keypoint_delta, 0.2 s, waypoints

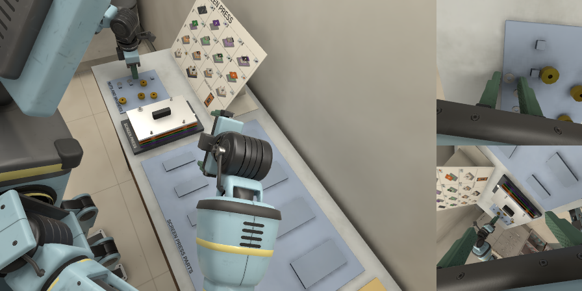R 35 530 364, -22 73 65, -20 62 -76, 110. L -242 767 816, 1 100 1, 33 0 -95, 28. Base. Camera 1631, 9 83 55, 99 -10 0

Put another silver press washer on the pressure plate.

R500500500 L500507500500500500500500500 B500500500
